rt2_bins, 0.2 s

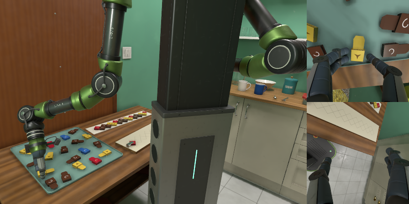R 202 -178 244, 56 0 -83, 72 -49 49, 126, tips 0 -75 146, 12 74 147, -12 74 147. L 117 528 21, 0 0 -100, -95 -31 0, 41, tips 0 29 145, 12 -29 146, -12 -29 146. Base. Camera -675 320 570, 90 -30 -31, -30 -95 5

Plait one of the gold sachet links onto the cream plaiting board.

0 128 128 128 128 128 128 0 128 128 128 128 128 128 128 128 128 128 128 128 128 128 127 173 128 127 128 128 129 128 128 129 128 128 128 128
